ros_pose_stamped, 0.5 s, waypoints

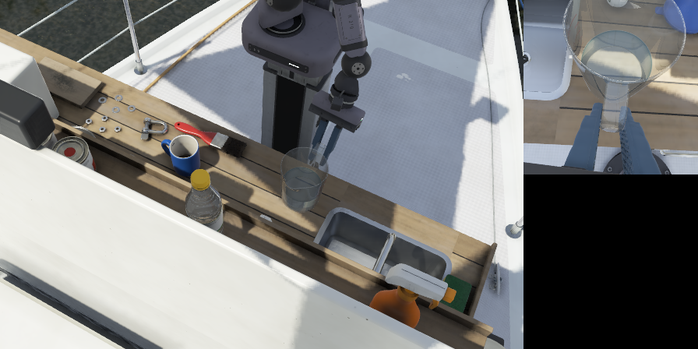R 350 259 980, 47 -4 -88, -8 -100 0, 22. Camera 1170 493 2225, -48 -23 -85, -47 88 2
pose: {position: {x: 0.3497, y: 0.2591, z: 0.9797}, orientation: {x: 0.969, y: -0.038, z: 0.245, w: 0.012}}
gripper: {position: 0.0219}

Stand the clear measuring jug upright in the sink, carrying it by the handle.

pose: {position: {x: 0.3634, y: 0.2888, z: 1.0002}, orientation: {x: 0.967, y: -0.010, z: 0.256, w: 0.005}}
gripper: {position: 0.0002}
